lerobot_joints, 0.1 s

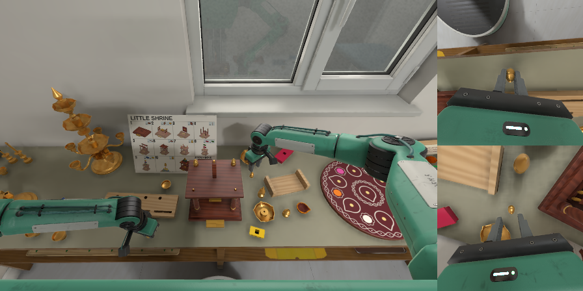R joints 72 29 -99 78 78 -69 15, 640 -168 79, -1 0 -100, -61 80 1, 34. L joints 57 59 -106 122 48 -65 61, 355 270 34, 0 0 -100, 24 97 0, 18. Torso joints 739. Base. Head 0 47. Camera 136 1 769, 68 0 -73, 0 -100 0
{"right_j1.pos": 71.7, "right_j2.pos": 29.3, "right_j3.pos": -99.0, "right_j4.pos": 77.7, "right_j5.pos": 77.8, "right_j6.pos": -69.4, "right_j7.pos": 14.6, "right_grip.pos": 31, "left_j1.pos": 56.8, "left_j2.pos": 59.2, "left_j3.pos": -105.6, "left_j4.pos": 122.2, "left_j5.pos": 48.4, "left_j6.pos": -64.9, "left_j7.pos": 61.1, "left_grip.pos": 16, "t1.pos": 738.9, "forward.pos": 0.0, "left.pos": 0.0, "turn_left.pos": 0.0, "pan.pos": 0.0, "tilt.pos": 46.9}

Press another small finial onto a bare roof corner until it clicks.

{"right_j1.pos": 71.7, "right_j2.pos": 29.4, "right_j3.pos": -99.0, "right_j4.pos": 77.8, "right_j5.pos": 77.7, "right_j6.pos": -69.3, "right_j7.pos": 14.6, "right_grip.pos": 31, "left_j1.pos": 56.8, "left_j2.pos": 59.2, "left_j3.pos": -105.6, "left_j4.pos": 122.2, "left_j5.pos": 48.4, "left_j6.pos": -64.9, "left_j7.pos": 61.1, "left_grip.pos": 0, "t1.pos": 739.0, "forward.pos": 0.0, "left.pos": 0.1, "turn_left.pos": 0.0, "pan.pos": -0.1, "tilt.pos": 46.9}
